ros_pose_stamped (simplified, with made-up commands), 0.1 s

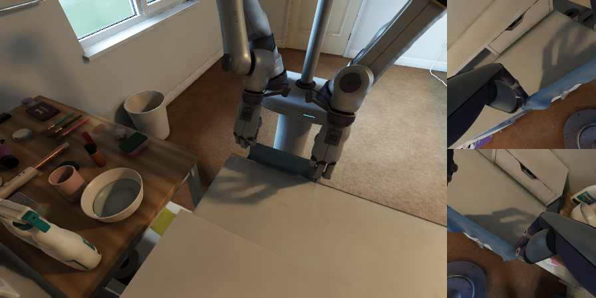R 447 -26 839, -29 -2 -96, 96 7 -29, 0, tips 17 42 137, 23 56 138, 5 53 138, -12 53 134. L 428 177 837, -27 -3 -96, -95 -12 28, 3, tips 14 -49 135, 23 -58 139, 6 -78 138, -15 -82 133. Camera 924 191 1358, -56 -40 -73, -54 84 -5
right_pose: {position: {x: 0.4474, y: -0.0263, z: 0.8386}, orientation: {x: -0.674, y: -0.725, z: 0.105, w: 0.100}}
right_gripper: {position: 0.0000}
right_thumb: {thumb_x: 0.0168, thumb_y: 0.0421, thumb_z: 0.1368}
right_index: {index_x: 0.0227, index_y: 0.0555, index_z: 0.1382}
right_middle: {middle_x: 0.0055, middle_y: 0.0531, middle_z: 0.1376}
right_ring: {ring_x: -0.0119, ring_y: 0.0525, ring_z: 0.1338}
left_pose: {position: {x: 0.4282, y: 0.1769, z: 0.8371}, orientation: {x: 0.741, y: -0.656, z: -0.094, w: 0.103}}
left_gripper: {position: 0.0030}
left_thumb: {thumb_x: 0.0136, thumb_y: -0.0486, thumb_z: 0.1352}
left_index: {index_x: 0.0230, index_y: -0.0583, index_z: 0.1390}
left_middle: {middle_x: 0.0055, middle_y: -0.0777, middle_z: 0.1377}
left_ring: {ring_x: -0.0145, ring_y: -0.0815, ring_z: 0.1335}

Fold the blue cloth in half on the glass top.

right_pose: {position: {x: 0.4788, y: -0.0231, z: 0.8296}, orientation: {x: -0.674, y: -0.724, z: 0.107, w: 0.100}}
right_thumb: {thumb_x: 0.0197, thumb_y: 0.0725, thumb_z: 0.1232}
right_index: {index_x: 0.0208, index_y: 0.0353, index_z: 0.1295}
right_middle: {middle_x: 0.0055, middle_y: 0.0454, middle_z: 0.1336}
right_ring: {ring_x: -0.0124, ring_y: 0.0531, ring_z: 0.1339}
left_pose: {position: {x: 0.4600, y: 0.1805, z: 0.8291}, orientation: {x: 0.741, y: -0.656, z: -0.098, w: 0.106}}
left_gripper: {position: 0.0000}
left_thumb: {thumb_x: 0.0203, thumb_y: -0.0741, thumb_z: 0.1230}
left_index: {index_x: 0.0207, index_y: -0.0362, index_z: 0.1291}
left_middle: {middle_x: 0.0055, middle_y: -0.0773, middle_z: 0.1378}
left_ring: {ring_x: -0.0148, ring_y: -0.0815, ring_z: 0.1335}
